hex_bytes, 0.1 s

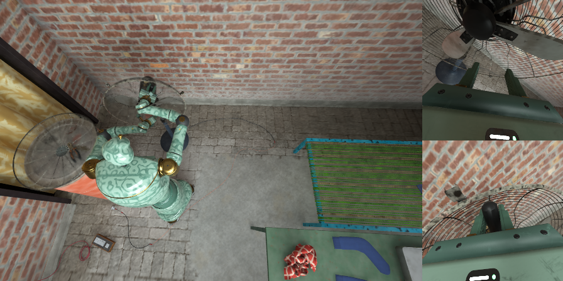R -476 1066 911, 15 14 98, 87 45 -20, 27. L -538 1323 813, 11 56 82, 89 -43 17, 58. Base. Camera 2359, -4 91 40, 100 4 0

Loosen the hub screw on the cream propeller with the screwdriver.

800800800800800800C9184B7A68538708088C67A2800800800
